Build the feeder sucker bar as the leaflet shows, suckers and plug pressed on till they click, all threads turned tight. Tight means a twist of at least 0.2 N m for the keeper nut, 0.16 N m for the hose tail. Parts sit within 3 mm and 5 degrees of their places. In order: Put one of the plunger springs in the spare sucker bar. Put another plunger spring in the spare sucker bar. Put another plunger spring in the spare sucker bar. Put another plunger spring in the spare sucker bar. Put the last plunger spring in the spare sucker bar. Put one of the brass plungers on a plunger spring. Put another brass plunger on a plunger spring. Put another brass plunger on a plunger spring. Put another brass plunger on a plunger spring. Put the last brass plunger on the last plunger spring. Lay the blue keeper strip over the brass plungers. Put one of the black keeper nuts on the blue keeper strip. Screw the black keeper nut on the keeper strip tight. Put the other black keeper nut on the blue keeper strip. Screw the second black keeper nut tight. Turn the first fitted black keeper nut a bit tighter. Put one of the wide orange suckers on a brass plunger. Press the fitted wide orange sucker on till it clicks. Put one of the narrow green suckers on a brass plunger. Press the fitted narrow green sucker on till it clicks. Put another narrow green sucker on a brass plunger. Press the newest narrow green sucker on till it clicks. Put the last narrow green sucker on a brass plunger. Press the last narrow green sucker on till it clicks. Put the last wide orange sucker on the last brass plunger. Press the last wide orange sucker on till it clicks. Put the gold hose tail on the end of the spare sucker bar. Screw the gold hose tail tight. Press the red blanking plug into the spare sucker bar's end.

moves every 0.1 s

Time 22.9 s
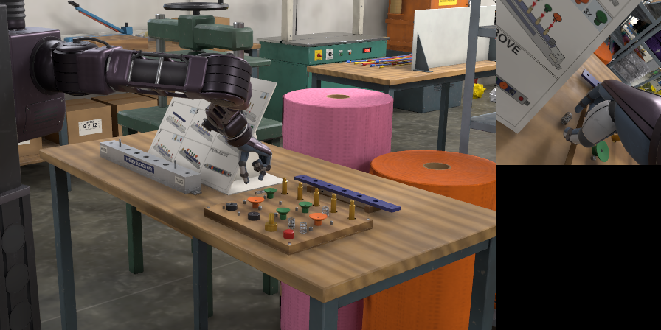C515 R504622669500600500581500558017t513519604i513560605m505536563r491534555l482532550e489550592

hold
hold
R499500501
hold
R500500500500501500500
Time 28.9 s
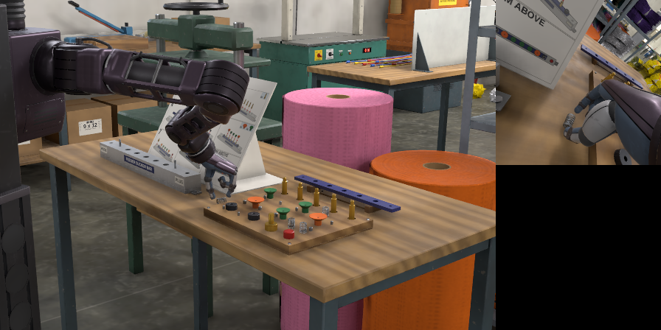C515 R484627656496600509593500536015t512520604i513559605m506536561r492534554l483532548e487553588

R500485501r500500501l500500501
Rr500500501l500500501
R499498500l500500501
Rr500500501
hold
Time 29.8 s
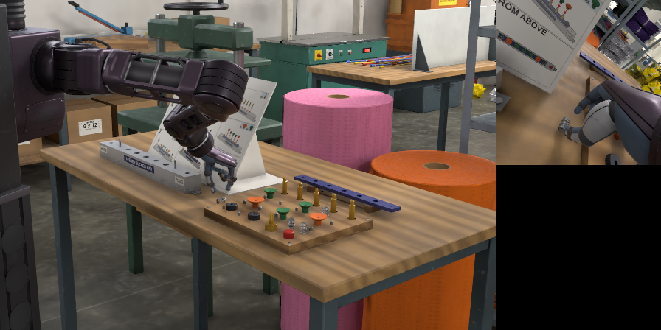C515 R484624656502600506590496543012t513522604i513557605m506537562r492534555l482533550e487553586

R498500501495485488500t500498500i500501500m499500500r500500501
R498500501495484488500t500503500i500497500m500500499r500500499l500500499
R497500501495484488500t500505499i500495499m500500497r500500498l500500498
R497500500495485488500
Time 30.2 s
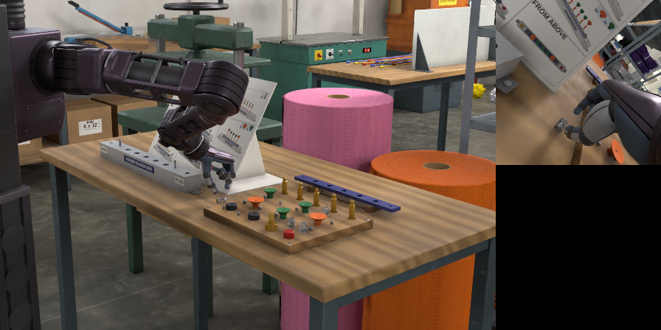C515 R484624656518598502577485562009t513524604i513555605m505537561r492534554l482533549e487553587

R497500501495485488500t500497501i500503501m500500502r500500501l500500501
R498500501495484488500m500500502
R498501501495484488500
R498501500495485488500m500500501
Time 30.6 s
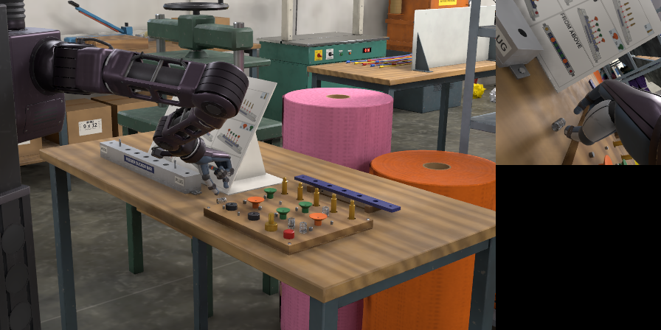C515 R484624656534594501558479578013t513521605i513557606m505537561r492534555l482533550e487554587

R497500500495485488500
R498500500495484488500
R498501500495484488500
R498501500495485488500
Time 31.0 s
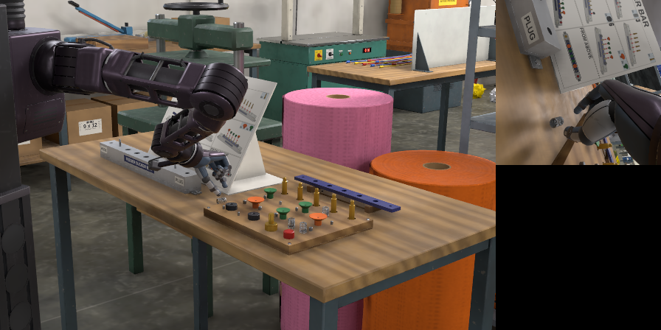C515 R484624656549587503536477590014t513521605i513557606m506536562r492534555l482533550e486555585

R498500500495485488500
R498500500495485488500
R498501500495485487500
R498501499495485488500
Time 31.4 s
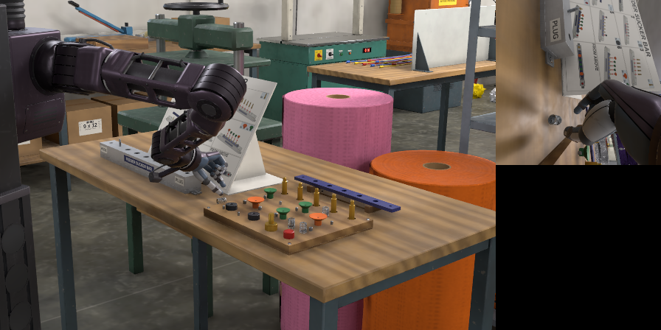C515 R484624656562578509512479597014t513521605i513557606m506536562r492534555l482533550e486555584

R498501499495484488500
R499500500495484488500
R499501500495485488500
R499501499495485488500
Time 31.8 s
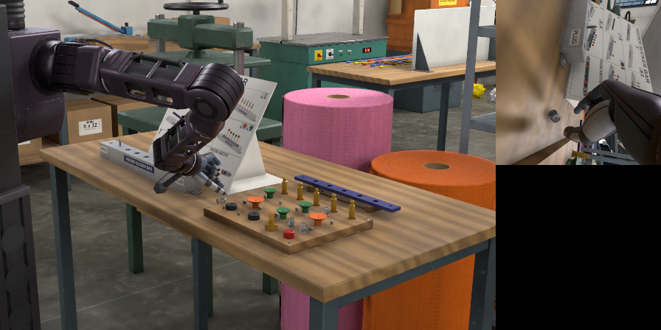C515 R484624656570569517490485598014t513521605i513557606m506536562r492534555l482533550e484554581

R498501499495485488500
R499500499495485488500
R499501499495485489500
R497503500496489492500
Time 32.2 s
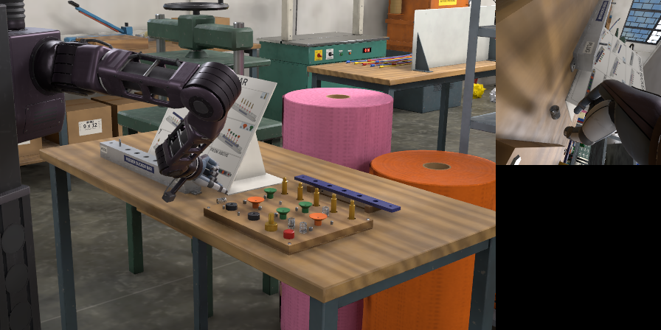C515 R484624656576558528468495595014t513521605i513557606m506536562r492534555l482533550e483553578

R494505500498493495500
R495504501
hold
hold
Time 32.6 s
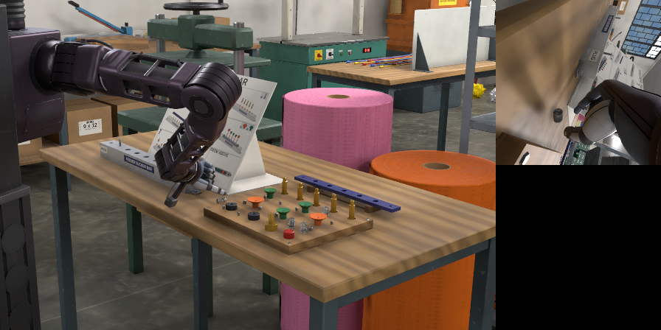C515 R482625656577554534460500592014t513521605i513557606m506536562r492534555l482533550e483554579

hold
R499501501
R499503501
R499505501
R499507501
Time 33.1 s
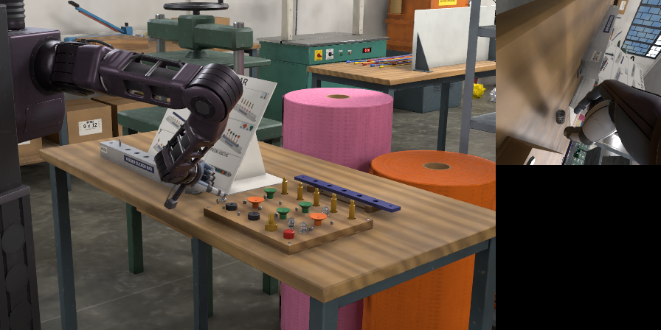C515 R482627656577554534460500592014t513521605i513557606m506536562r492534555l482533550e484554580

R499510501
R499512501
R499511501
R499509500
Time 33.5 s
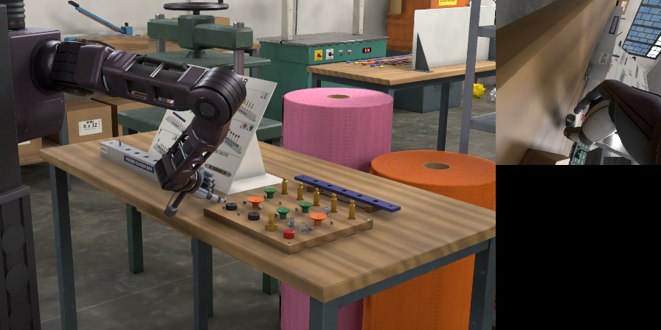C515 R482631656577554534460500592014t513521605i513557606m506536562r492534555l482533550e485556584

hold
hold
R499500501
Rt500506500i500494500
hold
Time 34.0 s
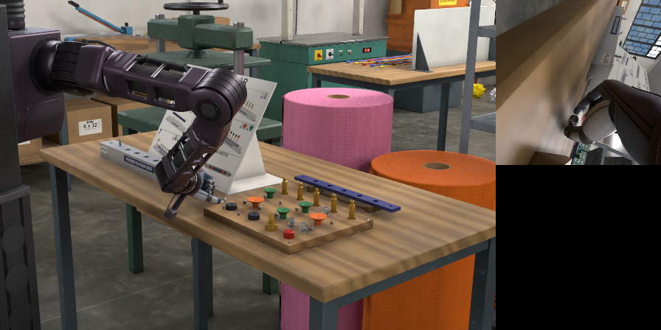C515 R482632656577554534460500592010t513523605i513555606m506536562r492534555l482533550e486557585

Rt500506500i500493500
Rt500505500i500493500
Rt500505500i501493500
Rt500504499i501495498
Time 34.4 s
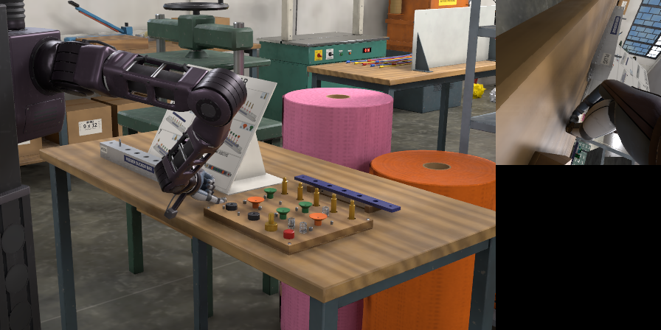C515 R482632656577554534460500592004t512527605i513550607m506536562r492534555l482533550e486557585

Rt501508497i502491496m500500498r500500498l500500498
Rt501510496i501490495m500500497l501500498
Rt501512496i501489496r500500497
Rm500500497l501500498
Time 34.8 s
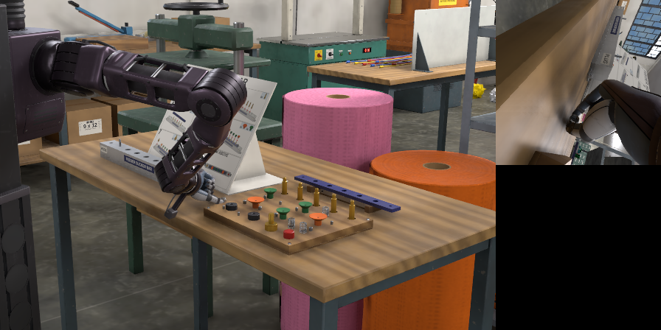C515 R482632656577554534460500592003t512527604i513549605m506537560r492534553l483533548e486557585

Rt501511497m500500497r500500498
hold
Ri502490497m500500497r500500498l500500498
R499498501
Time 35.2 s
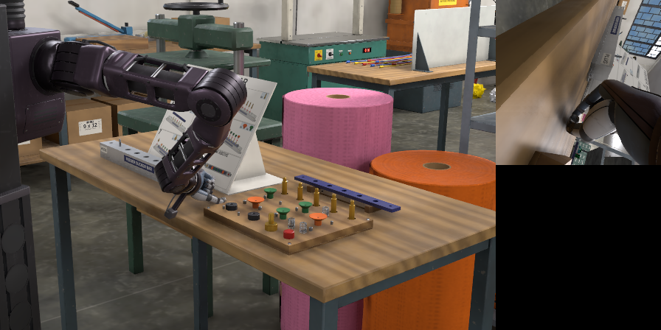C515 R482632656577554534460500592003t512527604i513549606m506537557r492533551l483533546e486557585

R499489501
R500481500499500502500m500500498r500500498l500501498
R500482500498501508500
R501490501497503514500
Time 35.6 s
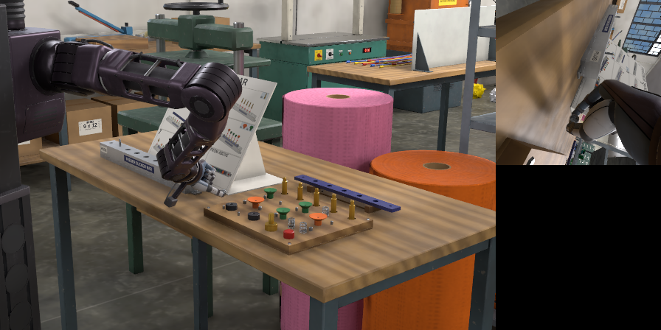C515 R482626656573560532461499592003t512527604i514550606m506537554r492533549l482534544e483554579

R501495502496504518500t502510497m500501498r499501499l500501499
R501497502495504519500
R501496501496503520500
R501496501496503520500
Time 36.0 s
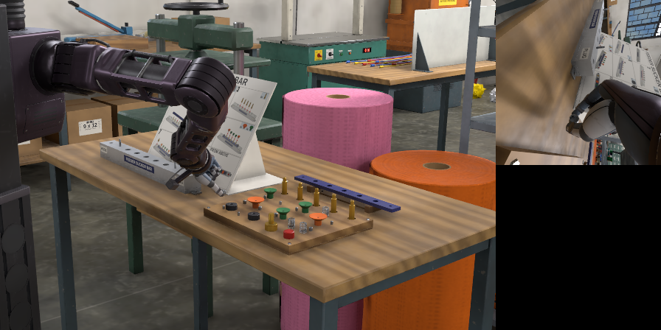C515 R482626656556579524467495594004t513527604i514550606m506538552r491534548l482535543e481550574

R502497501496504519500r500501499
R501498501495504519500
R502498501495504519500
R501497501495504520500
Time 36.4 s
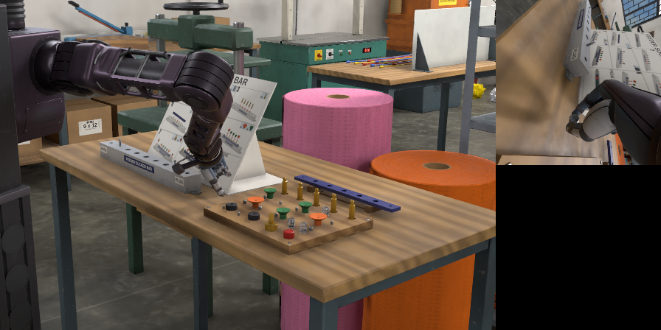C515 R483625656535592516473493596004t513527604i514550606m506538552r491535547l482535543e480548573

R502497502496504520500
R502498501496504520500
R502499501496504518500
R501499502496504517500
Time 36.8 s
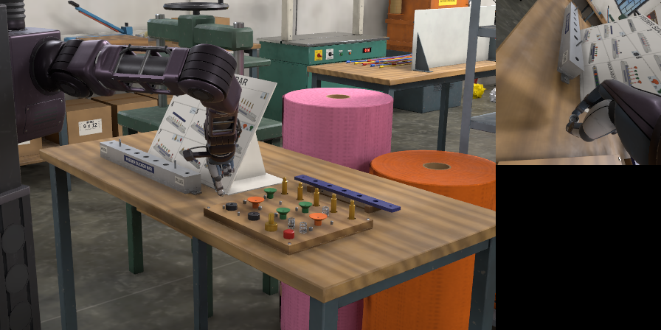C515 R483625656510599510480492598004t513527604i514550606m506538552r491535547l482535543e482544575

R501499502496503518500
R501498502496503519500
R501498502496503519500
R501499502495504519500
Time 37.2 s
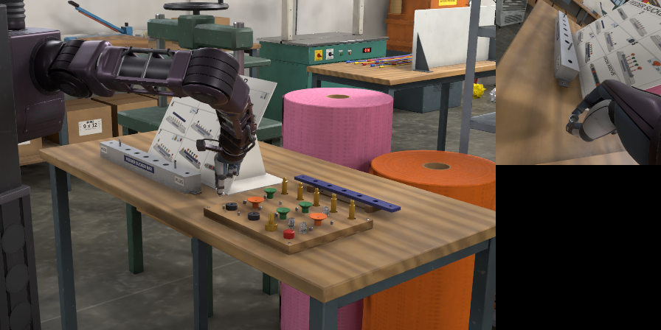C515 R483624656485599504486494599004t513527604i514550606m506538552r491535547l482535543e483546577

R501500502495504520500
R501500502496504520500
R502501501496504519500
R502502501496504519500
